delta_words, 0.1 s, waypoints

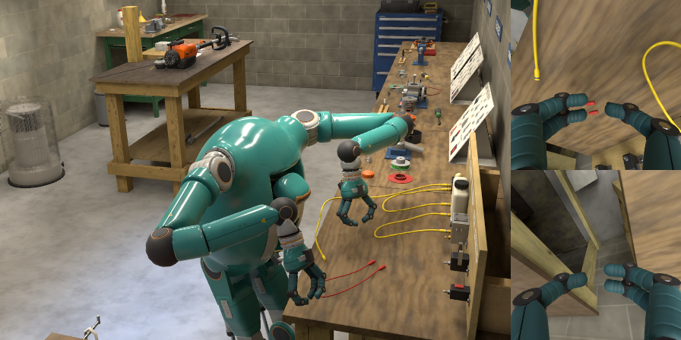R 110 850 1185, 27 90 -33, 63 10 77, 21, tips 0 -20 129, 12 18 130, -12 18 130. L 300 859 1600, 14 96 -23, 92 -4 39, 21, tips 0 20 129, 12 -18 130, -12 -19 131. Base. Camera 954, -1 38 92, 100 3 0

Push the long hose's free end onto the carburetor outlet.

R right 0 tipaway 0 open 1t500500500i500500500m500500500 L left 88 down 27 near 37 tipaway 10 cw 13 tipleft 4 close 1t500501501i500500501m500500500 B500500500
